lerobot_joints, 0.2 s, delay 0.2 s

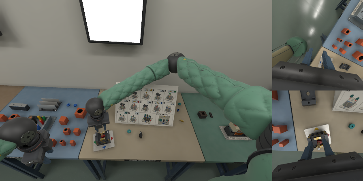R joints 79 33 -101 110 -105 77 -71, 668 -31 995, 0 0 -100, -49 -87 0, 33. L joints 97 53 -111 121 -95 74 -51, 648 222 1102, 0 0 -100, 87 -50 0, 33. Torso joints 874. Base. Camera 274 112 1681, 49 -54 -69, -70 -71 5
{"right_j1.pos": 78.7, "right_j2.pos": 32.9, "right_j3.pos": -100.5, "right_j4.pos": 110.0, "right_j5.pos": -105.3, "right_j6.pos": 77.5, "right_j7.pos": -70.7, "right_grip.pos": 30, "left_j1.pos": 97.0, "left_j2.pos": 52.8, "left_j3.pos": -111.3, "left_j4.pos": 121.3, "left_j5.pos": -95.0, "left_j6.pos": 74.2, "left_j7.pos": -51.5, "left_grip.pos": 30, "t1.pos": 874.3, "forward.pos": 0.0, "left.pos": 0.0, "turn_left.pos": 0.0}

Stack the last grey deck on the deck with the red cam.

{"right_j1.pos": 79.3, "right_j2.pos": 33.7, "right_j3.pos": -99.7, "right_j4.pos": 107.7, "right_j5.pos": -103.9, "right_j6.pos": 77.8, "right_j7.pos": -73.1, "right_grip.pos": 41, "left_j1.pos": 97.0, "left_j2.pos": 52.8, "left_j3.pos": -111.3, "left_j4.pos": 121.2, "left_j5.pos": -95.0, "left_j6.pos": 74.2, "left_j7.pos": -51.5, "left_grip.pos": 30, "t1.pos": 874.1, "forward.pos": 0.0, "left.pos": 0.0, "turn_left.pos": 0.0}
